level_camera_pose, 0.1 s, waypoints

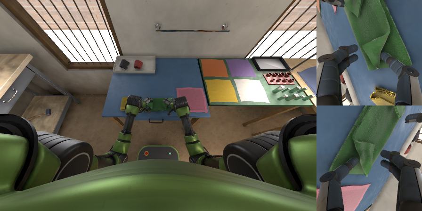R 77 772 406, -45 69 57, -60 -71 38, 48, tips 0 -33 146, 12 32 147, -12 32 147. L -75 771 406, 44 69 58, -42 73 -54, 47, tips 0 33 146, 12 -32 147, -12 -32 147. Base. Head 0 63. Camera 1575, 0 89 45, 100 0 0
R519693352455569557440429538048t500500500i500500500m500500500 L481693352544569558458573446047t500500500i500500500m500500500 B500500500 E500500

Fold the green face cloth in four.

R525693348455569557440429538050i500501500m500501500 L476693347544569558458573446049 B500499500 E501500
